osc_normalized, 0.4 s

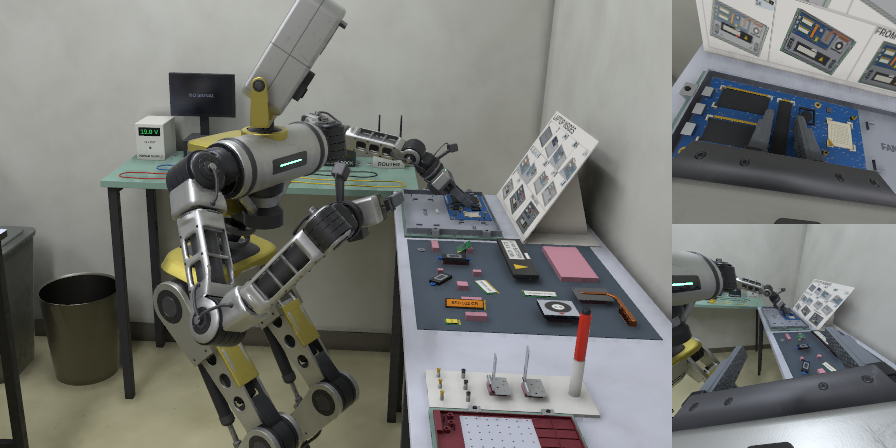R 367 -81 1010, -22 97 -8, 90 23 36, 110. L 252 626 828, 65 40 -64, 52 -85 0, 29. Base. Camera 1055 -1197 1415, -54 78 -32, 82 57 2

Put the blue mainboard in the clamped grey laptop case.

[0.000, 0.000, 0.000, 0.000, 0.000, 0.000, -1.00, 0.034, -0.083, 0.128, -0.015, 0.026, 0.001, 0.20, 0.000, 0.000, 0.000]
